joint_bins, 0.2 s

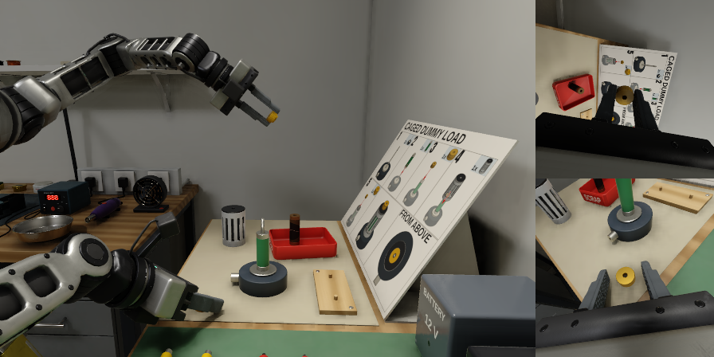R joints 52 52 -81 126 -159 41 49, 437 -60 17, 61 56 -56, 68 -73 0, 50. L joints 134 48 -123 106 -109 56 143, 577 235 279, 79 2 -62, 61 -21 77, 26. Torso joints 380. Camera 484 -568 319, 11 97 -22, 99 -11 -1

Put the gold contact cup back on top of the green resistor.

128 128 128 127 128 128 128 23 128 128 128 128 128 128 128 0 128
